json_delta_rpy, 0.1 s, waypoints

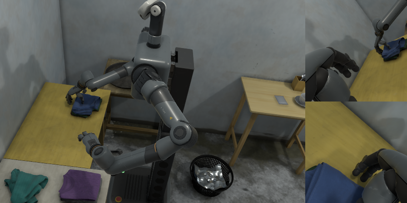R 504 -210 49, -14 -1 -99, 99 -1 -14, 67, tips 17 4 123, 27 88 125, 6 87 125, -16 87 121. L 284 335 274, 24 -34 -91, -52 74 -42, 80, tips 17 2 123, 28 -95 125, 6 -95 125, -17 -95 121. Base. Camera 63 1248 1384, -3 -76 -65, -99 -6 12

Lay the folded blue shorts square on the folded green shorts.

{"right": {"position": {"x": 2.1, "y": -0.8, "z": -0.4}, "rotation": {"roll": 0.1, "pitch": 0.3, "yaw": 0.0}, "grip": 0.69, "thumb": {"thumb_x": -0.2, "thumb_y": 0.5, "thumb_z": 0.0}, "index": {"index_x": -0.4, "index_y": -0.3, "index_z": -0.4}, "middle": {"middle_x": 0.0, "middle_y": 0.2, "middle_z": 0.0}, "ring": {"ring_x": -0.4, "ring_y": 0.6, "ring_z": 0.0}}, "left": {"position": {"x": 0.2, "y": 0.0, "z": -0.1}, "thumb": {"thumb_x": 0.1, "thumb_y": -0.8, "thumb_z": 0.0}, "index": {"index_x": -0.1, "index_y": -0.2, "index_z": 0.0}, "middle": {"middle_x": 0.0, "middle_y": 0.1, "middle_z": 0.0}, "ring": {"ring_x": 0.5, "ring_y": 0.1, "ring_z": -0.1}}}
